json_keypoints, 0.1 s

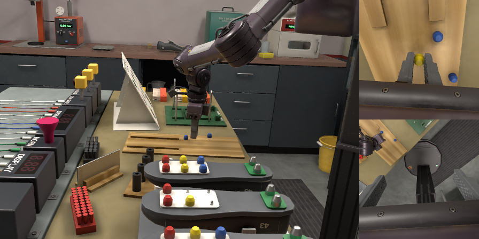R 377 23 589, 0 0 -100, 0 -100 0, 110. L 385 271 42, 1 0 -100, 42 -91 0, 15. Base. Camera -238 1269 487, 54 -78 -32, -81 -58 5
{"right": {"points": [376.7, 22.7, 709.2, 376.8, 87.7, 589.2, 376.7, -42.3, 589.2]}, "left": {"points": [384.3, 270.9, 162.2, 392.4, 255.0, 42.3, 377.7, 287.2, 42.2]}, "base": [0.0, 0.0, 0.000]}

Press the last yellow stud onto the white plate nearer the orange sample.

{"right": {"points": [376.3, 23.0, 709.3, 376.3, 87.9, 589.3, 376.3, -42.1, 589.4]}, "left": {"points": [365.2, 302.1, 184.1, 370.1, 293.0, 64.1, 361.7, 311.5, 64.1]}, "base": [0.0, 0.1, 0.000]}
